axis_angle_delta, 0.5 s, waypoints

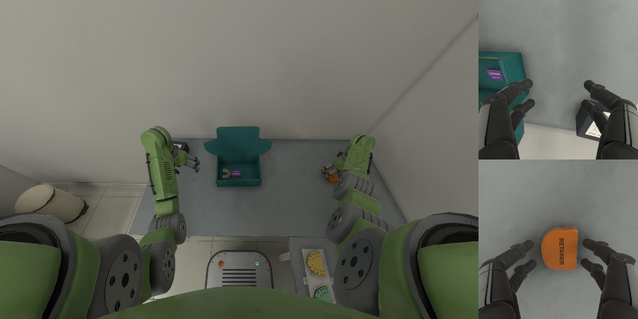R 545 -521 27, 0 0 -100, -17 99 0, 76, tips 18 -46 146, 18 46 146, -18 46 146, -18 -46 146. L 515 253 137, 14 -14 -98, 0 99 -14, 80, tips 19 48 147, 18 -48 147, -18 -48 147, -18 48 146. Base. Head 0 55. Camera 106 -1 799, 57 0 -82, 0 -100 0

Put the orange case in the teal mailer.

right position: 0.0 0.0 -0.9; rotation: -0.60 -0.80 -0.08 0.2; gripper: 4.2; thumb: 0.0 1.3 0.0; index: 0.0 -1.2 0.0; middle: 0.0 -1.2 0.0; ring: 0.0 1.2 0.0
left position: 0.0 0.0 0.0; gripper: 8.0; thumb: 0.0 0.0 0.0; index: 0.0 0.0 0.0; middle: 0.0 0.0 0.0; ring: 0.0 -0.1 0.0
base: 0.0 0.0 0.0
